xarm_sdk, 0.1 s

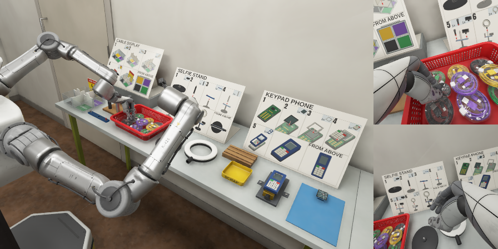R 533 -533 239, 31 64 -71, 90 -44 0, 16, tips 16 35 134, 26 67 135, 7 67 135, -11 43 71. L 613 -150 30, 6 -31 -95, -99 -17 0, 0, tips 17 -40 135, 20 -57 136, 7 -47 76, -11 -44 68. Base. Camera -169 -1055 705, 70 48 -52, 59 -80 5
right.set_servo_cartesian([532.7, -532.9, 238.7, 180.0, -45.1, 64.1])
right.set_gripper_position(130)
right.move_thumb(15.9, 34.7, 134.3)
right.move_index(25.9, 66.6, 135.3)
right.move_middle(7.1, 66.7, 135.4)
right.move_ring(-10.5, 43.1, 71.0)
left.set_servo_cartesian([613.5, -150.2, 29.8, -179.8, -18.6, -80.2])
left.set_gripper_position(0)
left.move_thumb(16.7, -39.9, 134.9)
left.move_index(20.3, -56.7, 136.2)
left.move_middle(7.0, -47.3, 76.1)
left.move_ring(-10.6, -43.5, 68.3)
base.move(0.0, 0.0, 0.0)

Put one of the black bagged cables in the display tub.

right.set_servo_cartesian([532.7, -533.0, 238.6, 180.0, -45.1, 64.1])
right.set_gripper_position(128)
right.move_thumb(15.9, 34.6, 134.3)
right.move_index(26.0, 65.9, 135.3)
right.move_ring(-10.5, 43.0, 71.1)
left.set_servo_cartesian([613.5, -150.0, 29.8, -179.8, -18.5, -80.2])
left.move_thumb(18.6, -60.1, 128.2)
left.move_index(21.1, -35.6, 127.0)
left.move_middle(7.0, -47.3, 73.7)
left.move_ring(-10.6, -43.5, 65.9)
base.move(0.0, 0.1, 0.0)
